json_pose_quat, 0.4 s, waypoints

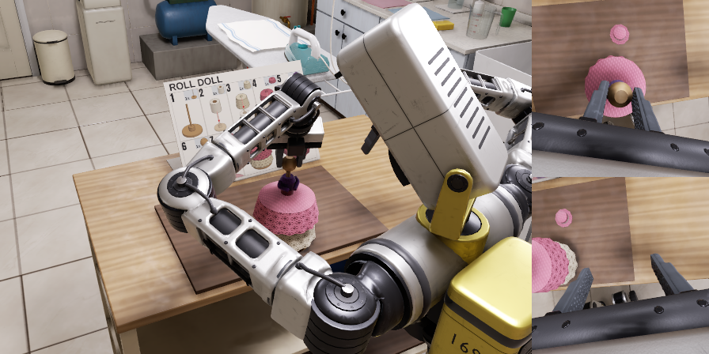R 373 -267 232, 42 -6 -91, -14 -99 0, 82. L 449 -51 227, 32 -22 -92, -56 -83 0, 33. Camera -234 597 800, 64 -54 -55, -64 -77 2
{"right": {"position": [0.373, -0.267, 0.232], "rotation": [0.018, 0.974, -0.068, 0.216], "gripper": 0.082}, "left": {"position": [0.449, -0.051, 0.227], "rotation": [0.059, 0.936, -0.288, 0.191], "gripper": 0.033}}

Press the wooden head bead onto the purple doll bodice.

{"left": {"position": [0.450, -0.050, 0.210], "gripper": 0.023}}
